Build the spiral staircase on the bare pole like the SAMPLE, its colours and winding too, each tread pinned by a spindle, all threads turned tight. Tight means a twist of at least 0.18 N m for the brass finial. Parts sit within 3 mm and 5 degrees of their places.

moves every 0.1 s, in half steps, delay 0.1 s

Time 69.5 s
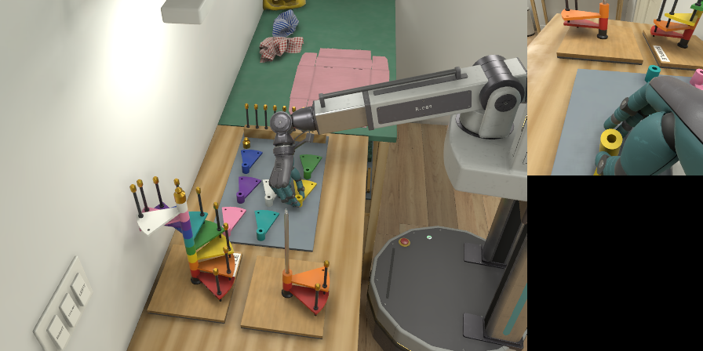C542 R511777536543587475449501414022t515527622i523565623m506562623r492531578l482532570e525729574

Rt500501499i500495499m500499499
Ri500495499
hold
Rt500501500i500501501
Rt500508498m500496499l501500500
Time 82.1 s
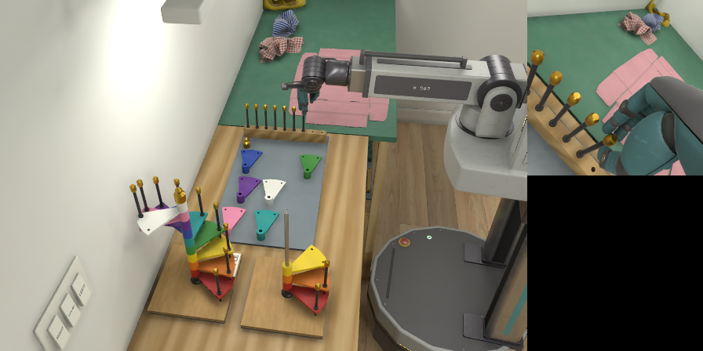C542 R518750615500600498492502600014t516532622i524560622m506561623r491531578l482532570e549700586

Rt500504500m500495500
Rt500499500m500500499
Ri500498500
Ri500496499m500501499
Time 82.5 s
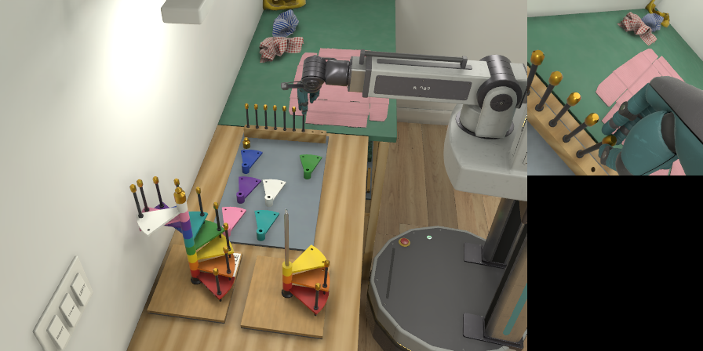C542 R518750615500600498492502600008t515535622i524559622m506557624r491531578l482532570e549700586

Ri500495499
Ri500495499
Rt500503499i499500500
Rt501509498i499499500m500498499r500500497l501500499
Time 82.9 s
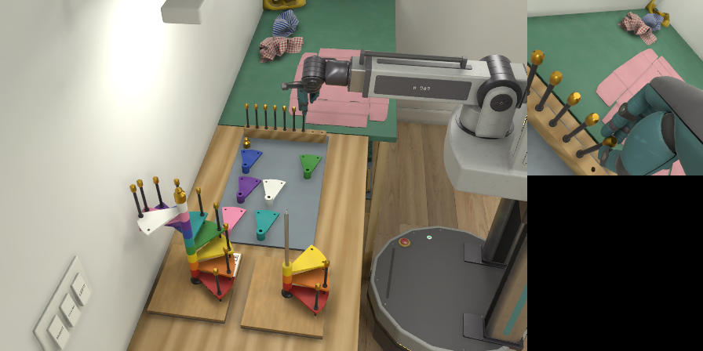C542 R518750615500600498492502600008t515533622i524554621m506558622r491531578l482532570e549700586

Rt501508498r500499496l501499497
Ri500498499m500497499r500499496l501499496
Ri499497499m499496499r500499496l501499496
Rt501507497i499496498m499496498r500499496l502500496
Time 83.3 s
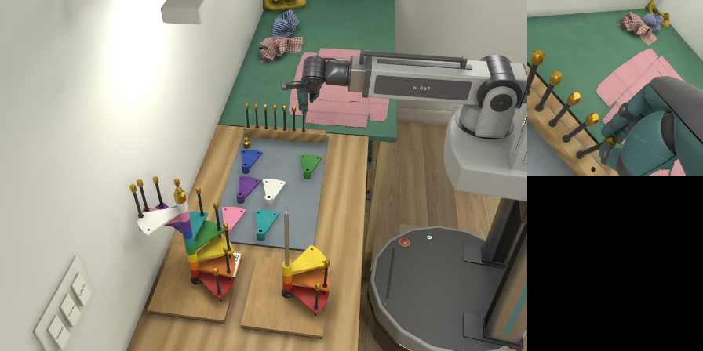C542 R518750615500600498492502600006t515536622i524556621m507558622r492530575l482531567e549700586

Ri499496499r500499496l502500496
Rr500499496l501500496
Rt500507498r500499496l500500497
Rr500499496l500500497
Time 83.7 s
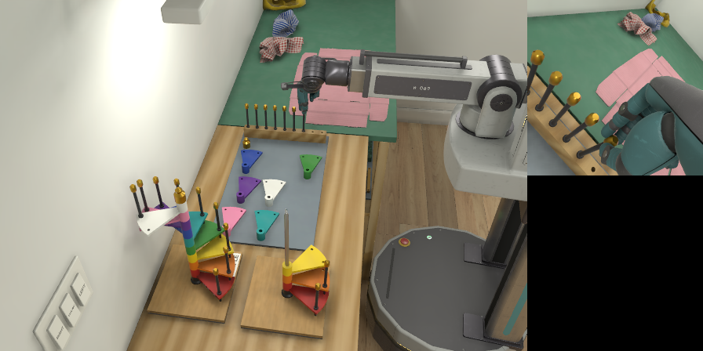C542 R518750615500600498492502600005t515536621i523555621m506557622r492529571l484531561e549700586

Rm500496499r500499496l500500497
R498498500t501508498i499496499m500495499r500500496
R498480502t501509497
R500460500t501510497m500495498r500500497
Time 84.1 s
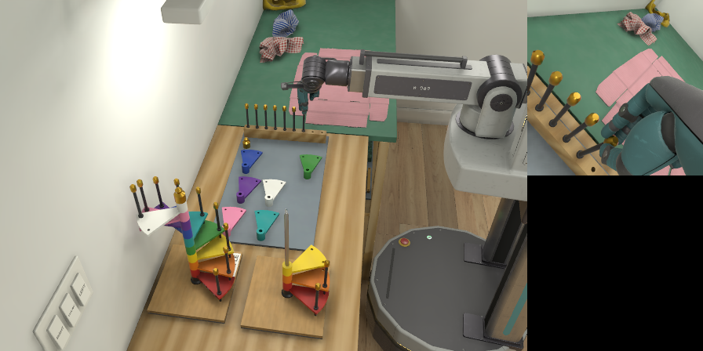C542 R518750615500600498492502600005t515536622i523554621m506557622r492528566l483531558e549700586

R500450492500498498500
R499452478499494496500
R501462449501490496500t501511496i499496498m500494497r500501498
R502474420501488496500t501512495i499495498m500493497
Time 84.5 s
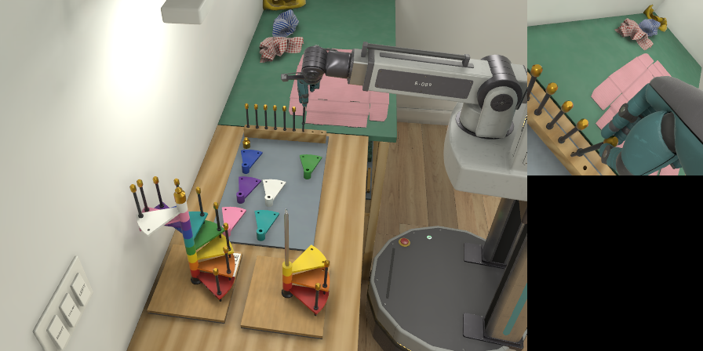C542 R518740613502600498491503600004t515536622i523554621m506557623r492528565l483531557e549692584

R503482403499488496500
R502486399499488496500
R501486397499488496500
R503488397499490496500
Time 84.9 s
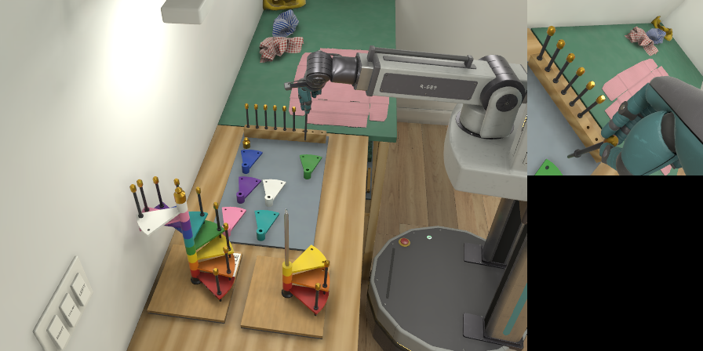C542 R519735593504600499482502598004t515537621i523554621m506557623r492529564l483531557e551688568

R503490397500490498500
R501490397498488498500
R501490397498486498500
R501490397498486498500
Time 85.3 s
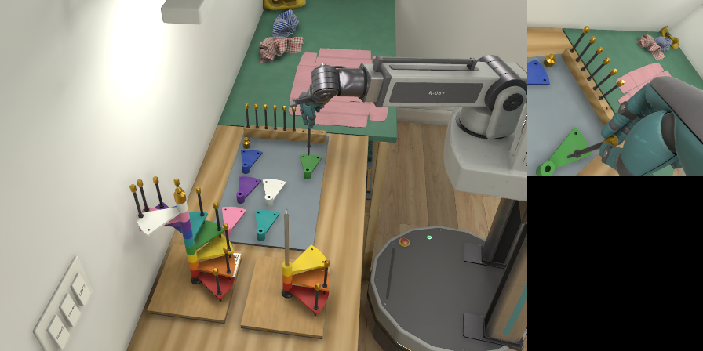C542 R520733573506600500475501597004t515537621i523554621m506557623r492529564l483531557e552686550

R501488397498488500500
R501488397498488500500
R501490397498486500500
R501490397498486498500
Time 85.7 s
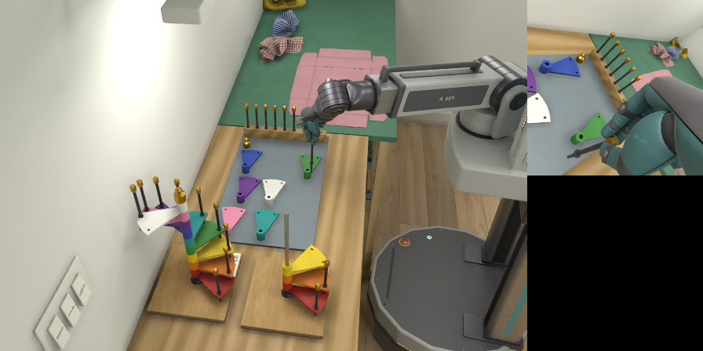C542 R521730547506600501464501593004t515537621i523554621m506557623r492529564l483531557e554684532

R501488397498486500500
R501488397496486501500t500511496m500492496
R501488397496486501500
R501488397496486501500
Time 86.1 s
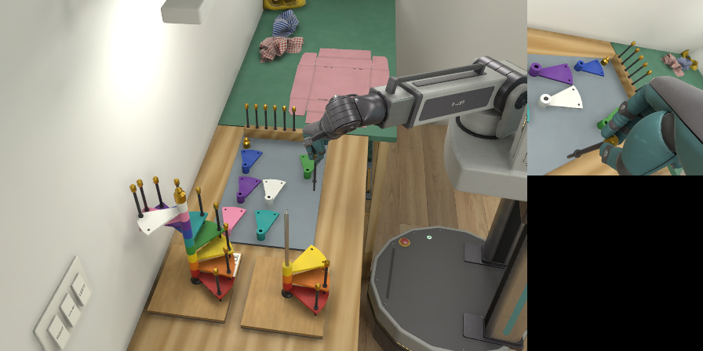C542 R522727524505600501455502589004t515537621i523554621m506557623r492529564l483531557e556681515

R501490397498486500500
R501490397498488500500
R501488397497488503500
R502488399497486503500
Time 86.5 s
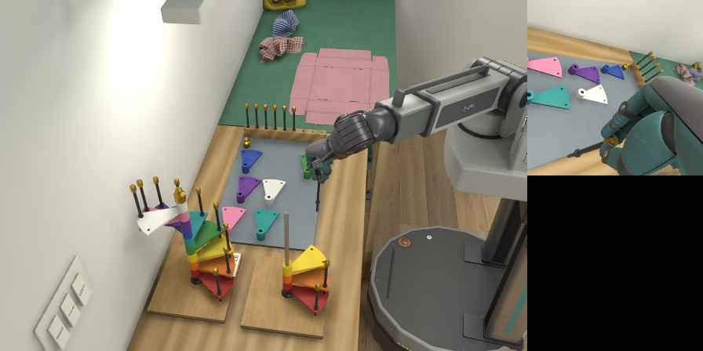C542 R523725501505600501446502584004t515536622i523554621m507557623r492529564l483531557e557679496

R502490399496486501500
R501492397496488501500
R502494399496486501500
R501496405496486501500
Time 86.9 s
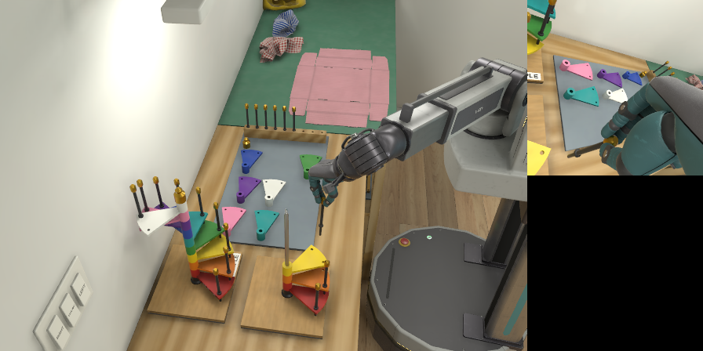C542 R523723478503600500438502579004t515536622i523554621m507557623r492529564l483531557e559677478

R502502426496488501500
R501508452497490503500
R499508480t500509497i499497499m499493497
R497502497498498500500t499507498i500498500m499494497
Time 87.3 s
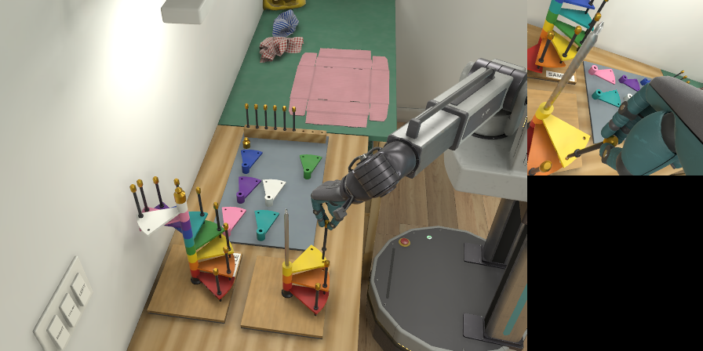C542 R524723462502600499431502573004t515536622i523554621m507557623r492529564l483531557e560677465

hold
hold
R497504505502500498500
R497506505
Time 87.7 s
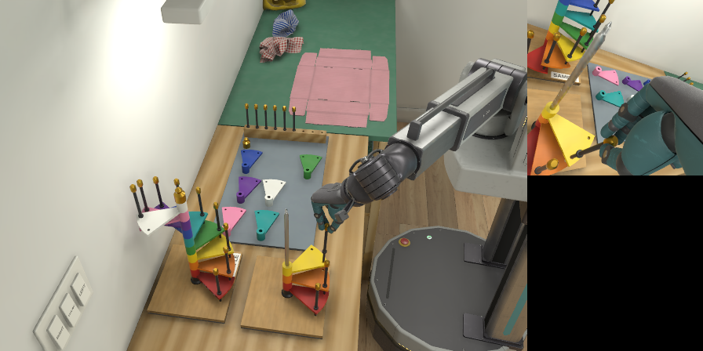C542 R524724461502600498431503572005t514536622i524554621m506557622r492529564l483531557e560677465

R495508505503500495500
R495508507
R495508505503500497500
R495506505
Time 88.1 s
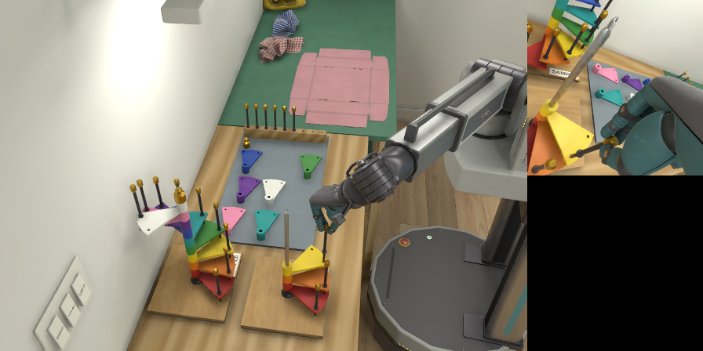C542 R523725461504600500431503572005t514536622i524554621m506557622r492529564l483531557e559678464

R497502505502500498500
hold
hold
R496498499
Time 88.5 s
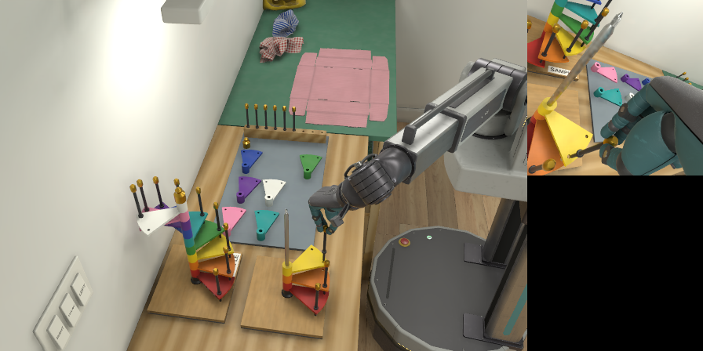C542 R523726462506600501431503572005t514536622i524554621m506557622r492529564l483531557e558679464

R495500495t500508497
R497500497
hold
hold
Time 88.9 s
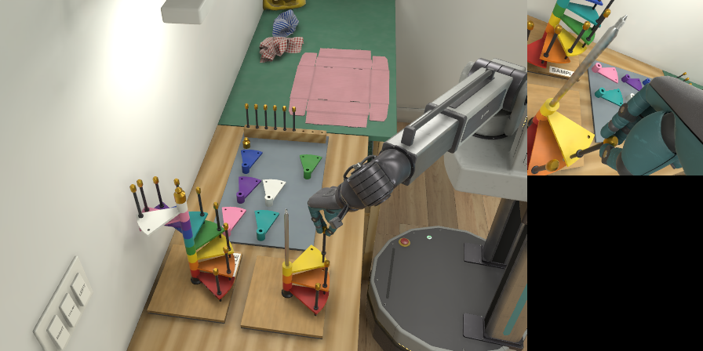C542 R523726461506600502431503572004t514536622i524554621m506557622r492529564l483531557e557679463

hold
R497498505
hold
R499500504
hold
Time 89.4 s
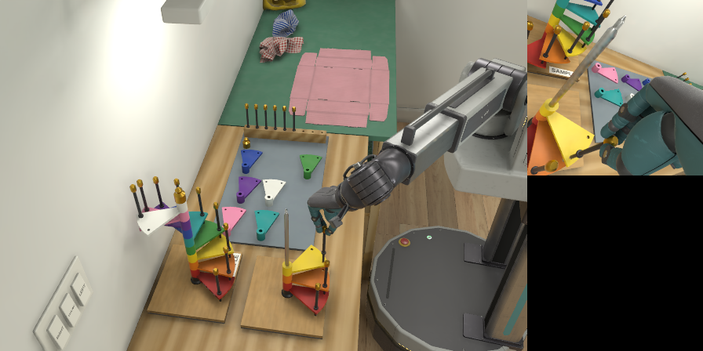C542 R523726461506600501431503572004t514536622i524554621m506557622r492529564l483531557e557679463

hold
R497502503
R497506505
R497506505
R498506502
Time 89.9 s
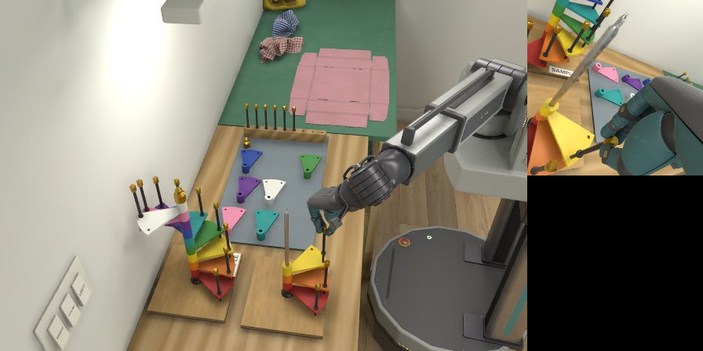C542 R522727461506600501431503572004t514536622i524554621m506557622r492529564l483531557e557680463

hold
hold
hold
R500510502
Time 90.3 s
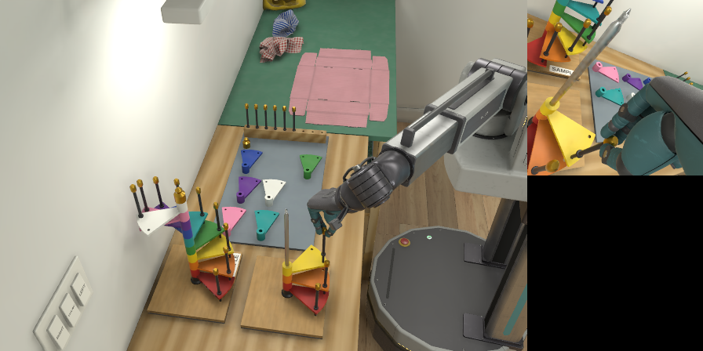C542 R522728461506600501431503572004t514536622i524554621m506557622r492529564l483531557e557680463

R500520502
R501522504
R501520504
R500516502
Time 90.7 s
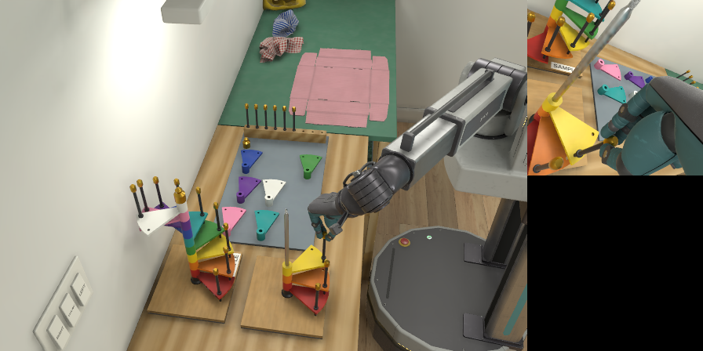C542 R523731461506600501431503572004t514536622i524554621m506557622r492529564l483531557e558683463

R498510502
R498506502
R498506502
R498506502
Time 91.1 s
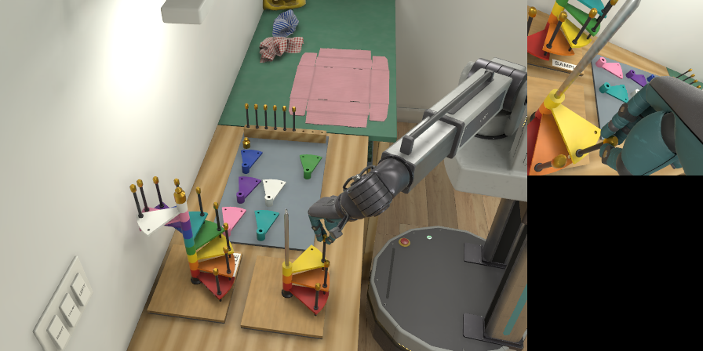C542 R523734461506600501431503572004t514536622i524554621m506557622r492529564l483531557e558686463

R498504502
R499504504
R499504504
hold
